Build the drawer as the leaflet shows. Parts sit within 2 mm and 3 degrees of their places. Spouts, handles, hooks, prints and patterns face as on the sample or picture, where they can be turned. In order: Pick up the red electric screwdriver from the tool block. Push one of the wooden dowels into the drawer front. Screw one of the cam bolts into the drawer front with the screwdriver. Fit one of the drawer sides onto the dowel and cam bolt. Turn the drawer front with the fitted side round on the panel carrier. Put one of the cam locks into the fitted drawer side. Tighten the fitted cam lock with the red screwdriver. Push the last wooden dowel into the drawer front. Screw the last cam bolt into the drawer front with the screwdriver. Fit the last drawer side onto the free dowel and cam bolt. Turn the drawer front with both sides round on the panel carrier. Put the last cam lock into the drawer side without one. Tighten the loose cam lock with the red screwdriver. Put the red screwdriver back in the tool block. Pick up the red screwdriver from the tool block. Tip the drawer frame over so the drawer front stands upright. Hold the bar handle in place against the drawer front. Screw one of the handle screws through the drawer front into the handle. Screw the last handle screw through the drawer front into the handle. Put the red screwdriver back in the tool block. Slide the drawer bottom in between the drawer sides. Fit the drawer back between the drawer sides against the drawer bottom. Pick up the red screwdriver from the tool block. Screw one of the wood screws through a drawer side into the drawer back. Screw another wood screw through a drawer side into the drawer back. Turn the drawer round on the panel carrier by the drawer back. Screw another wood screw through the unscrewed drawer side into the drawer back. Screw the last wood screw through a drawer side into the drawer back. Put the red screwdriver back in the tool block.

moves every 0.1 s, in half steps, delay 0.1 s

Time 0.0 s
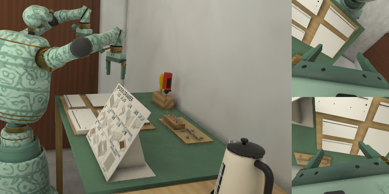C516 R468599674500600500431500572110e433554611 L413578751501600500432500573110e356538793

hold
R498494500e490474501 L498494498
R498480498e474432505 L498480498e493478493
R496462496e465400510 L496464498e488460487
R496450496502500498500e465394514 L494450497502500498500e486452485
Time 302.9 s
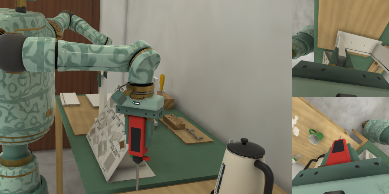C516 R500588443504600499407504537042e426533434 L453607652500600501594499534015e399530695

L505500525498516501500
L510500538498522501500e482498501
L514500545498528501500
L516500550500534500500
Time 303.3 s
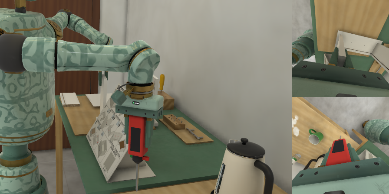C516 R500588443504600499407504537042e426533434 L454607658501600501597499523015e397529694

L516500550500534500500
L518500554500534500500
L521500555500536500500
L525500553500536500500
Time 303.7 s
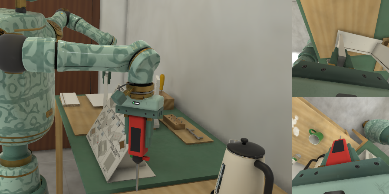C516 R500588443504600499407504537042e426533434 L458607671501600501600499496015e394528694

L528500551500536500500
L529500548500536500500
L530500550500536500500
L533502548500536500500
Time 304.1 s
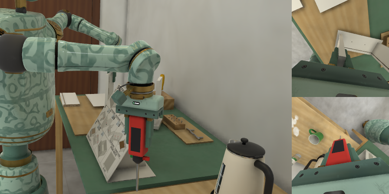C516 R500588443504600499407504537042e426533434 L464607680501600500597499475015e396530695

L537502546500538500500
L538502543502538499500
L539502542502538499500
L541502541502538499500
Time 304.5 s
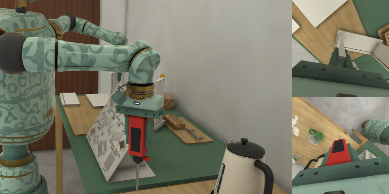C516 R500588443504600499407504537042e426533434 L472607692500600499586499449015e402535695

L543502540502538499500
L546502538502540499500
L547502536502540499500
L548502533502538499500
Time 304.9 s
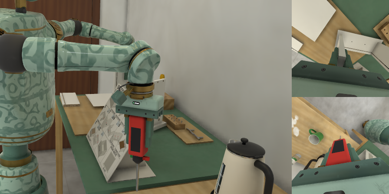C516 R500588443504600499407504537042e426533434 L482607700500600499570500429015e411542694

L548502533501536497500
L550502529501536497500
L551502526502536499500
L548502521500532500500
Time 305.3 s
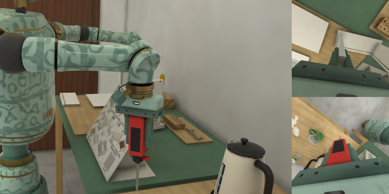C516 R500588443504600499407504537042e426533434 L490607706500600500552500415015e418547692

L540502519500526500500
L531502515500522500500e539506480
L522502511500518500500e528500484
Le516504491
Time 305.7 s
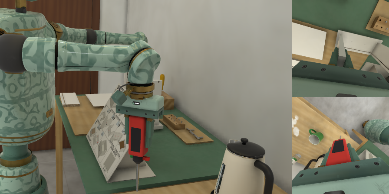C516 R500588443504600499407504537042e426533434 L499607710500600500536500407015e430551687

L504502503
hold
hold
L489498497502502492500
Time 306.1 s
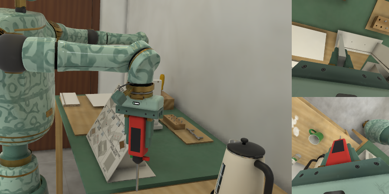C516 R500588443504600499407504537042e426533434 L499607710500600500535500407015e431551687

L476494493506502485500
L462490489509500479500
L453488485510500476500
L450490484510500476500
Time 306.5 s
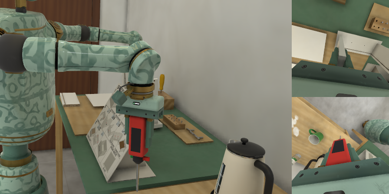C516 R500588443504600499407504537042e426533434 L494605708513599505536500407014e419547692

L447494483509498479500
L447496483508498482500
L446498484506498483500
L446502484507498484500
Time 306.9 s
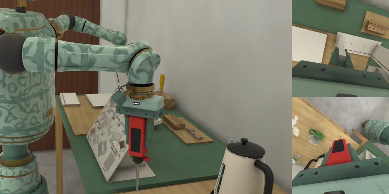C516 R500588443504600499407504537042e426533434 L484603704533594513536500407015e399533695

L446504484507498484500
L447508486507498484500e441476489
L449508487507498487500
L457510489504500491500
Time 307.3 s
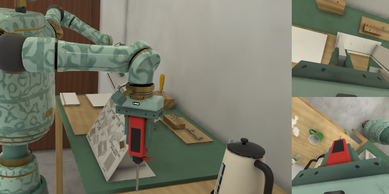C516 R500588443504600499407504537042e426533434 L475603700549585519536500407015e385524693

L468508492503500496500
L479506496500498500500
hold
L491504500
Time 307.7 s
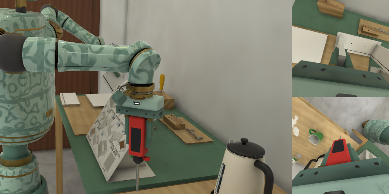C516 R500588443504600499407504537042e426533434 L470603699555581521536500407015e377524691

hold
L489506501498498505508
L476510495
L459516488498498505500
L446524484498498505500
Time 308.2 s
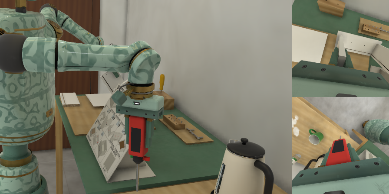C516 R500588443504600499407504537042e426533434 L468604698554582520536500407015e376523691

L439530481498498508500
L434536480494498515500e479492491
L434538480493498520500
L437542480492498523500
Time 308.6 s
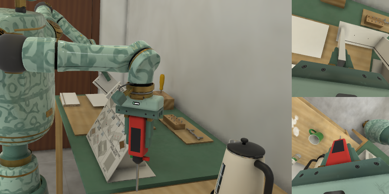C516 R500588443504600499407504537042e426533434 L455610693549585518536500407015e370521688

L438546479491498525500
L441550480489498526500
L442552482490498528500e524498507
L446554482491498525500
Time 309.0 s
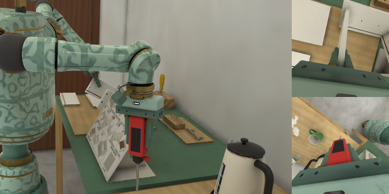C516 R500588443504600499407504537042e426533434 L444619689536592513535500406015e372518688

L449556482491498525500
L453558485489498526500
L456558486491498525500
L461558487491498525500
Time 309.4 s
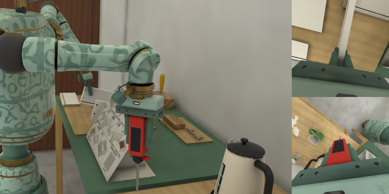C516 R500588443504600499407504537042e426533434 L432632684517598506536500407015e382522692

L466554489492498523500e543534515
L472546490495498519500e532532512
L478532494494500515500
L486516496
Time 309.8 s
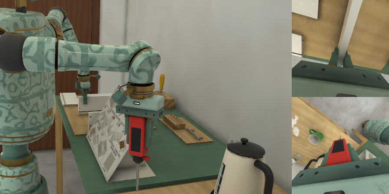C516 R500588443504600499407504537042e426533434 L427643682504600501536500407015e388527694

L492506498500498504500
hold
L496502500
hold
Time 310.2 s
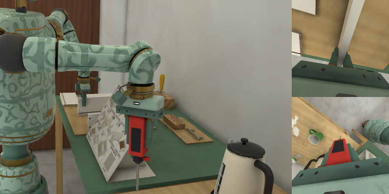C516 R500588443504600499407504537042e426533434 L426644682501600500536500407015e389528694

hold
L498502501500500500525
L501500502
hold
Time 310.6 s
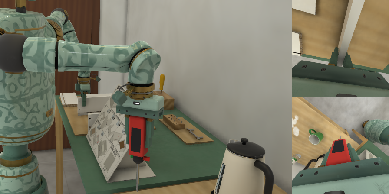C516 R500588443504600499407504537042e426533434 L425644682500600500536500407026e390528694

L501498502500500500500
hold
hold
hold
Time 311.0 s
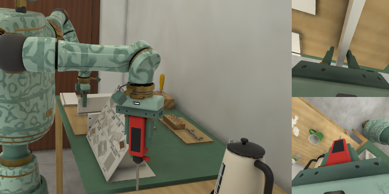C516 R500588443504600499407504537042e426533434 L426644682500600500536500407040e390528694

hold
R497488504 L500482500
R496478509 L502462499
R494476510 L501446497
R495480507 L501436497499498498500
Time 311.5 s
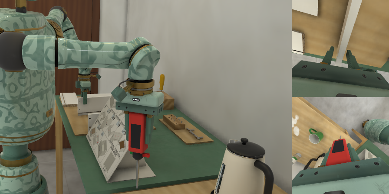C516 R500586444504600499407504537042e426532434 L426639682501600500536500407040e388525693

R496488505 L509428500497492499500e467458482
L521426500497486499500e470464482
L525436500497482499500e481472486
L527448499496480500500e492480490
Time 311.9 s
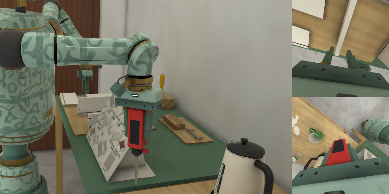C516 R499584445504600499407504537042e425531434 L429624682501600499542499409040e381516690

R500496500 L523464501497484502500e497488495
L517474502498488501500
L509486500
hold
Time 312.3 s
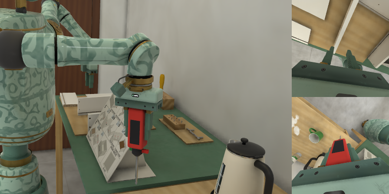C516 R499584445504600499407504537042e425531434 L433617682501600498552498414040e380513688

L498500501
hold
hold
B503504496
